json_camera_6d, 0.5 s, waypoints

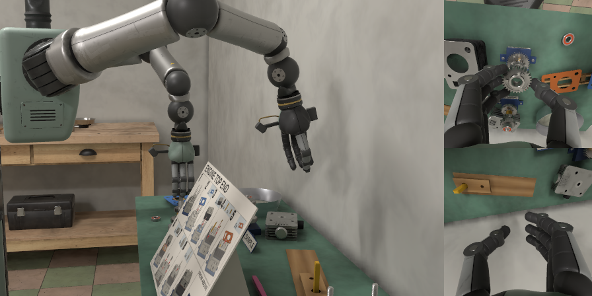R 204 38 1251, 25 94 23, -11 -21 97, 25, tips 0 -23 145, 23 21 147, 0 20 147, -23 21 147. L -121 122 1494, 0 99 17, -18 -17 97, 44, tips 0 29 144, 23 -26 146, 0 -32 147, -23 -20 145. Base. Camera 512, 1 -99 -17
{"right": {"position": [0.204, 0.038, 1.251], "rotation": [-0.963, 0.265, -0.055, -0.114, -0.213, 0.970], "gripper": 0.025, "thumb": [0.000, -0.023, 0.145], "index": [0.023, 0.021, 0.147], "middle": [0.000, 0.020, 0.147], "ring": [-0.023, 0.021, 0.147]}, "left": {"position": [-0.121, 0.122, 1.494], "rotation": [-0.983, 0.028, -0.181, -0.183, -0.168, 0.969], "gripper": 0.044, "thumb": [0.000, 0.029, 0.144], "index": [0.023, -0.026, 0.146], "middle": [0.000, -0.032, 0.147], "ring": [-0.023, -0.020, 0.145]}, "base": [0.000, 0.000, 0.000]}

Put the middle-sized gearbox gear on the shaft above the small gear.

{"right": {"position": [0.204, 0.038, 1.251], "rotation": [-0.963, 0.265, -0.055, -0.114, -0.213, 0.970], "gripper": 0.025, "thumb": [0.000, -0.023, 0.144], "index": [0.023, 0.020, 0.147], "middle": [0.000, 0.020, 0.147], "ring": [-0.023, 0.020, 0.147]}, "left": {"position": [-0.120, 0.132, 1.497], "rotation": [-0.983, 0.029, -0.180, -0.182, -0.171, 0.968], "gripper": 0.029, "thumb": [0.000, 0.013, 0.139], "index": [0.023, -0.018, 0.144], "middle": [0.000, -0.015, 0.143], "ring": [-0.023, -0.018, 0.144]}, "base": [0.000, 0.000, 0.000]}
